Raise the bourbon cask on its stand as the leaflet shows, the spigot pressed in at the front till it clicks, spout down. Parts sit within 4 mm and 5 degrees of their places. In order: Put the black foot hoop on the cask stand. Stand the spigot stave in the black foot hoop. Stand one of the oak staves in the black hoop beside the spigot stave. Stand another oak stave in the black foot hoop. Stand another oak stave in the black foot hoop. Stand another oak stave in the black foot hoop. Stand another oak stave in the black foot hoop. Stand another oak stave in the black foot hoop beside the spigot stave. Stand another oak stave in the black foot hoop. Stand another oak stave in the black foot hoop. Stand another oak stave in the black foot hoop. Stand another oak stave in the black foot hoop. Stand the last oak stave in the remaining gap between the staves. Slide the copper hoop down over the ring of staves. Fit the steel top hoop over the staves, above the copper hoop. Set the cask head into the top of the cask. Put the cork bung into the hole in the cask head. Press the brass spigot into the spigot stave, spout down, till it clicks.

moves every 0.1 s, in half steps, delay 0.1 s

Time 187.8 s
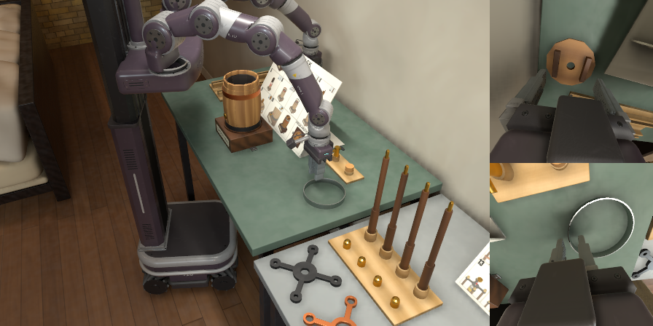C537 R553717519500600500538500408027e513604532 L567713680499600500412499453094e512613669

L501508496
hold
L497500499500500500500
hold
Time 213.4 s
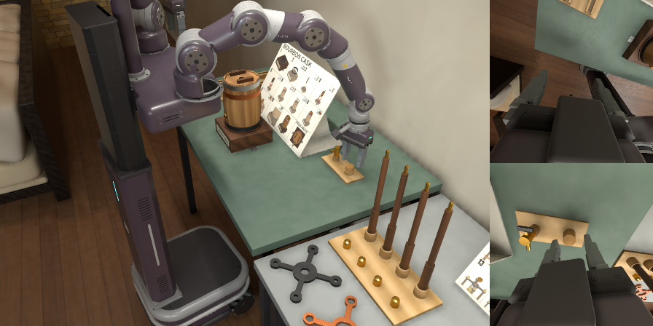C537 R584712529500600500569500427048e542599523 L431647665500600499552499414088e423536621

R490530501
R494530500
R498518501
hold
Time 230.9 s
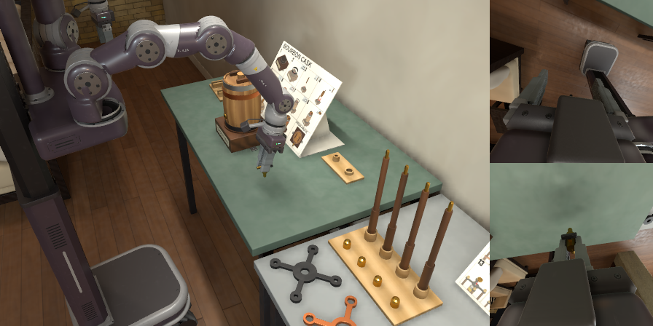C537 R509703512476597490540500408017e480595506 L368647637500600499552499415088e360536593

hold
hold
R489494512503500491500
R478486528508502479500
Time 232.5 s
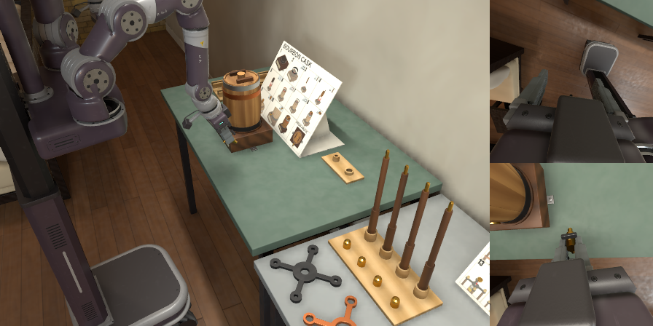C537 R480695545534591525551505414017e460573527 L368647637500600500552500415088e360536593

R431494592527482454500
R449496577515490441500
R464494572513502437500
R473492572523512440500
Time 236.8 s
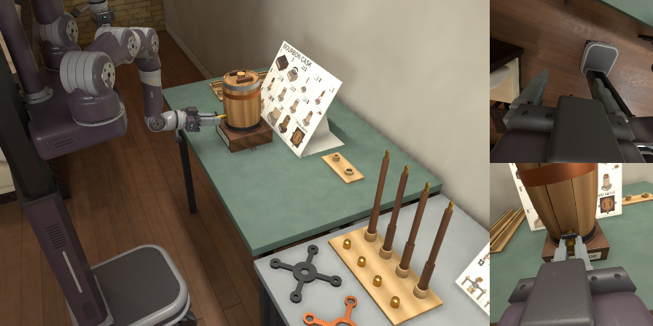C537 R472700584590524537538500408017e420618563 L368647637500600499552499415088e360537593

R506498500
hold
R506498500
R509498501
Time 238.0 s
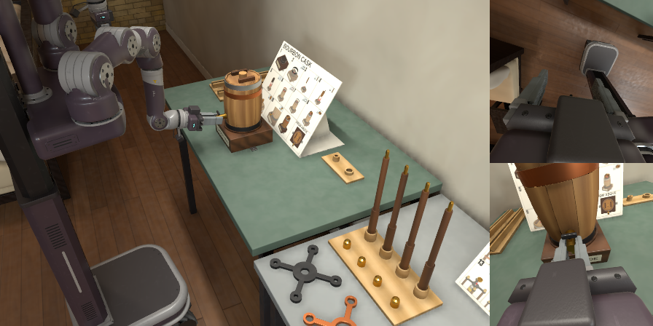C537 R474700584589525537539500408017e422617563 L367647637500600499552499415088e360537593

hold
hold
hold
R504498499
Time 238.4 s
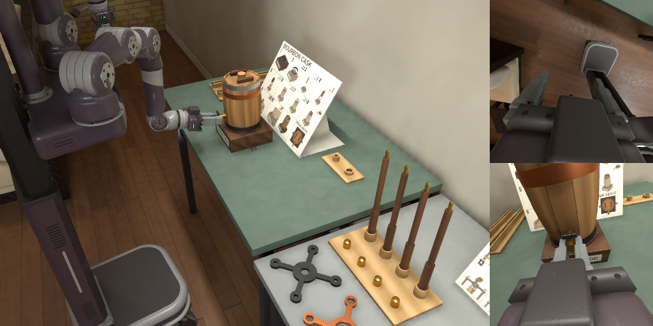C537 R474700584589524537539500408017e422618563 L368647637500600499552499415088e360537593

R501498497
R499498496
hold
R496498495
hold
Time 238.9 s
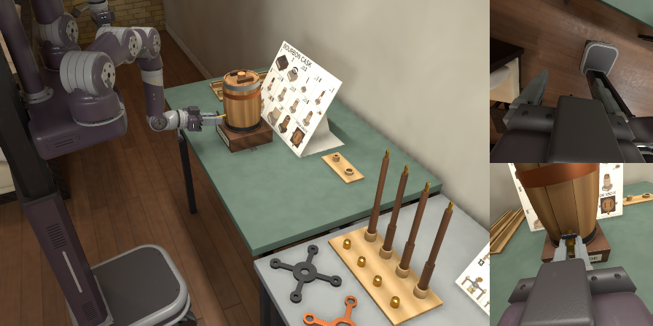C537 R474700584589524537539500408017e421618563 L368647637500600499552499415088e360537593

hold
R497498497
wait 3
R496498495
R494498496
hold
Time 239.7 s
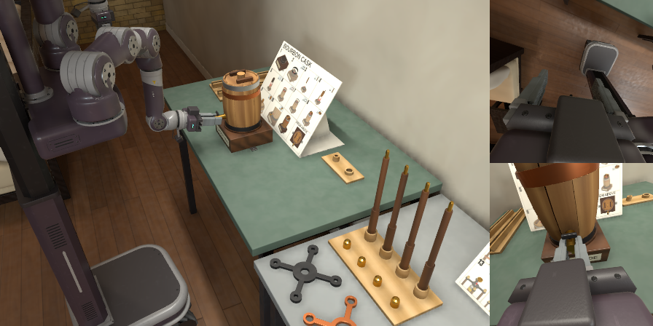C537 R473700584590524537539500408017e421618563 L368647637500600499552499415088e360537593

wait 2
R497498497
R499498496500500500525
hold
R499498498
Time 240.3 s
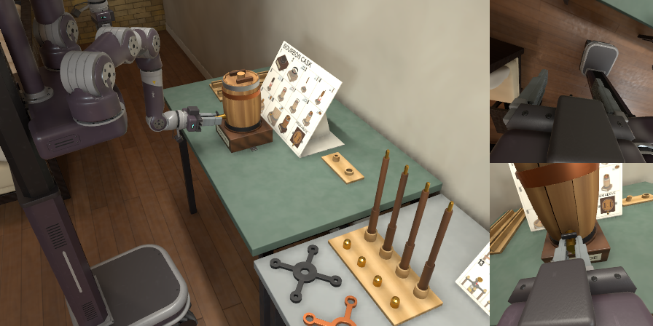C537 R473700584590524537539499408032e421618563 L368647637500600499552499415088e360537593

hold
R497498497
R484494490
R465490484
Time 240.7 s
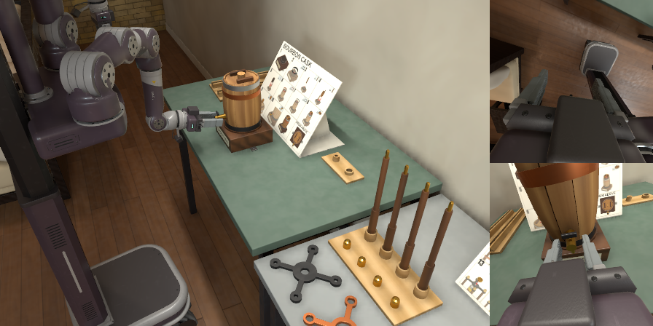C537 R473700584590524537539500408042e421618563 L368647637500600499552499415088e360537593

R443486474
R428484466
R436484470
R453490477
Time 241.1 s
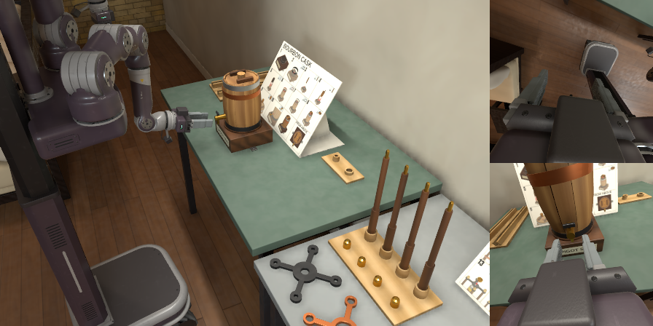C537 R462698579589524538539500408042e410616564 L368647637500600499552499415088e360537593

R477494488
R494498494500502500500
hold
hold
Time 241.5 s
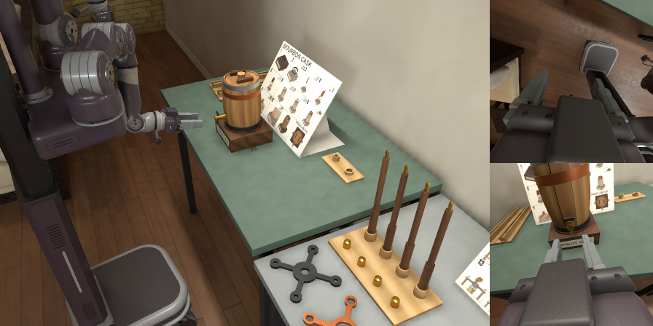C537 R456696576590524537538500408042e403615564 L368647637500600499552499415088e360537593

hold
hold
hold
hold
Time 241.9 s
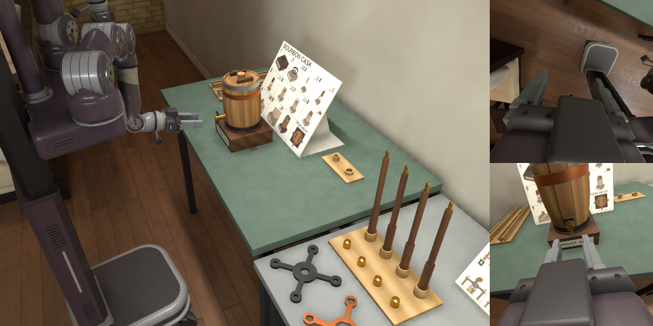C537 R456697576590524537538500408042e403615564 L368647637500600499552499415088e360537593

hold
hold
hold
hold
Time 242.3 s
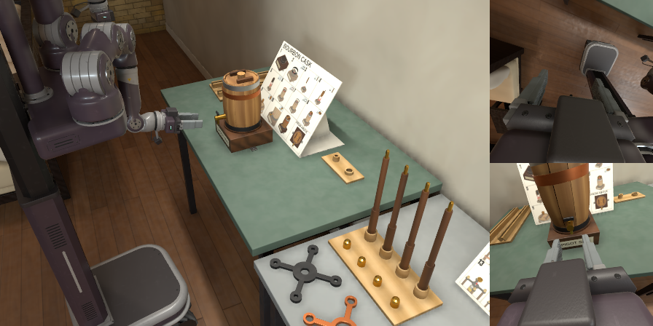C537 R456697576590524537538500408042e403615564 L368647637500600499552499415088e360537593

done
